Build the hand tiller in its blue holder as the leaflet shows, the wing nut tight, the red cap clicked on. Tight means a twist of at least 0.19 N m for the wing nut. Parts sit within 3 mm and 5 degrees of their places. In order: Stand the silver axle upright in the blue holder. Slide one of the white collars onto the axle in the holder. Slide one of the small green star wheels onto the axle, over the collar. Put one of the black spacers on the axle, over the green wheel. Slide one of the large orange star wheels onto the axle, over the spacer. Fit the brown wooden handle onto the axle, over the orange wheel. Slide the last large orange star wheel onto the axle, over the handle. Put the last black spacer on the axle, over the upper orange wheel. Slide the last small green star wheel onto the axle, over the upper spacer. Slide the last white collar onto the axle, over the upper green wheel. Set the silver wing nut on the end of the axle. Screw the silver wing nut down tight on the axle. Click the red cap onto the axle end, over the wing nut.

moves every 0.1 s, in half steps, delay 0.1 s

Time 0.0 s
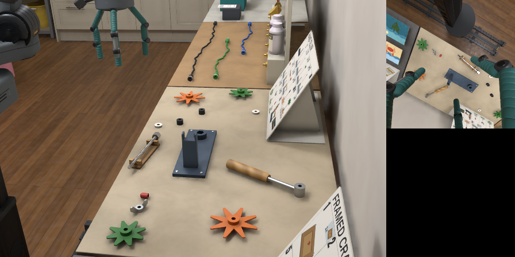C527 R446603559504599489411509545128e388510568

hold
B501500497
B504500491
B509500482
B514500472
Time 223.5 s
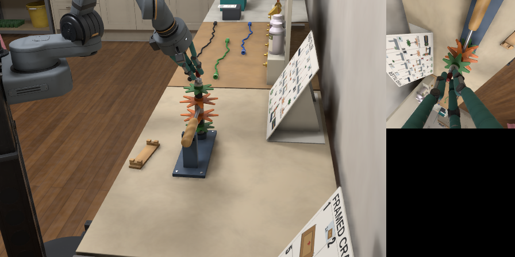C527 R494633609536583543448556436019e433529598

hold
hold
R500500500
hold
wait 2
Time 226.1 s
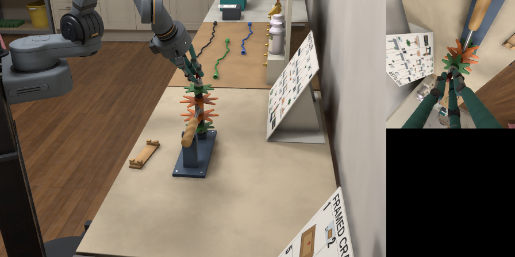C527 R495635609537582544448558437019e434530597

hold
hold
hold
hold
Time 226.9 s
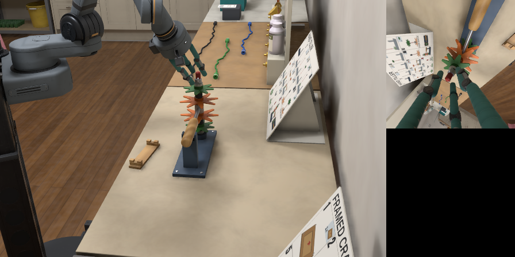C527 R494635609537582544448558437040e434530597

R484484480
R479468475
R475454471
R475446471
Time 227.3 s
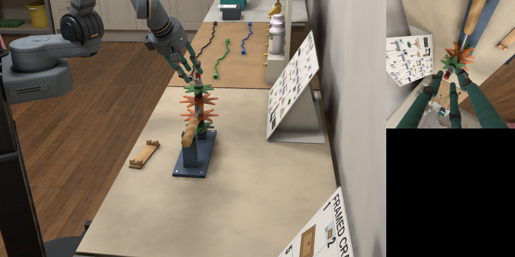C527 R491630604536583543447556436040e430529597

R475440471
R478444472
R484460480
R490476490
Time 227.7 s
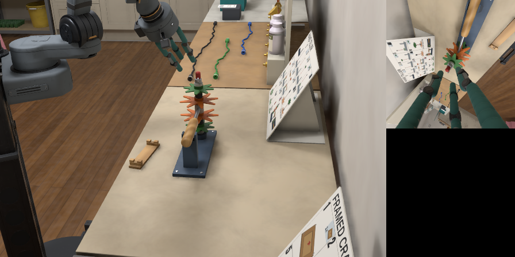C527 R485618598537583543447556436040e421525598

R497490496
hold
hold
hold
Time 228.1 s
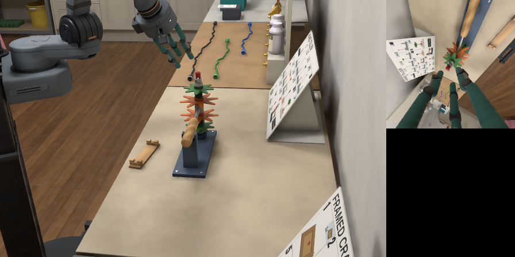C527 R485616597536583543447556436040e420525598

hold
hold
hold
hold
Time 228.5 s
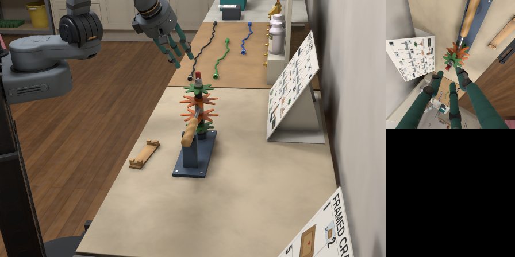C527 R485616597536583543447556436040e420525598

hold
hold
hold
hold
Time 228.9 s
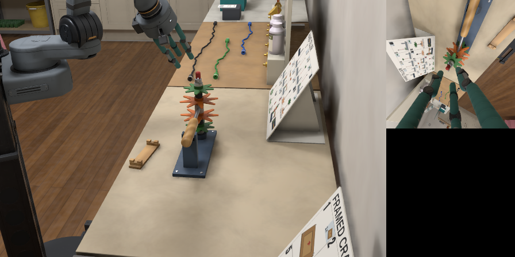C527 R485616597536583543447556436040e420525598

done
